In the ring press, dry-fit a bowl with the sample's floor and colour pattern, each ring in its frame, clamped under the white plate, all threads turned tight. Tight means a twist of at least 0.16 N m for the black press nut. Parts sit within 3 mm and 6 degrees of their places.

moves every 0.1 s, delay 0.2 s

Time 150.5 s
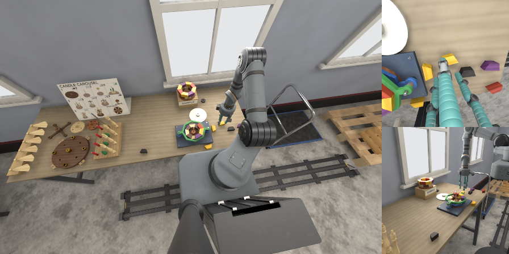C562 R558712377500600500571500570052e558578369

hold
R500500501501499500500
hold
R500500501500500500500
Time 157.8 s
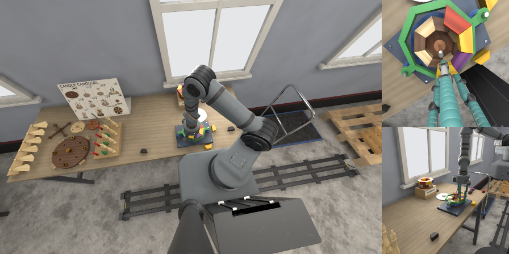C562 R496707342500600500596500528040e504576337

R500500500500500500500
hold
hold
hold
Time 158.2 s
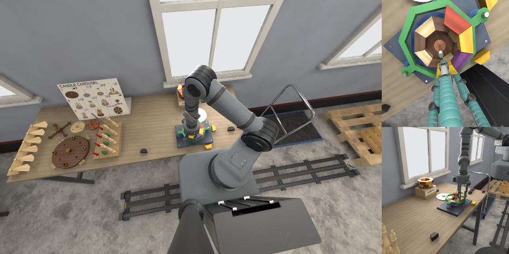C562 R496707342499600500596500528040e505576337

R500500500500500500510
R500500500500500500509
hold
hold
R500499500
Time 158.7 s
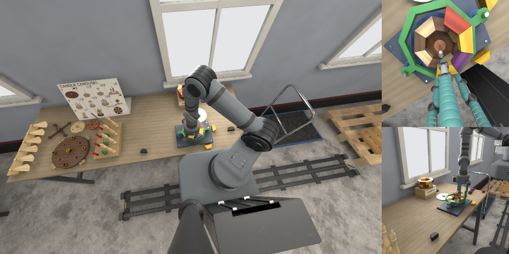C562 R497707342499600500596500528048e505576337

R500493500
R503487500
R511485501
R521487502500501499504
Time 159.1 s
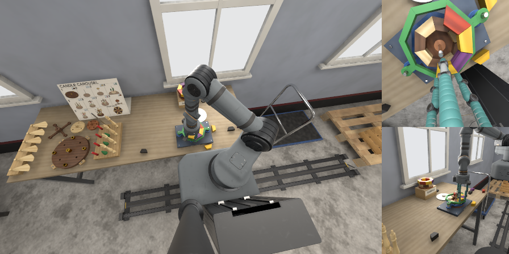C562 R497706342499600500596500528049e505574337

R534489502499502499500
R544491503499503500500
R555494502500504500500
R560496502500504500500
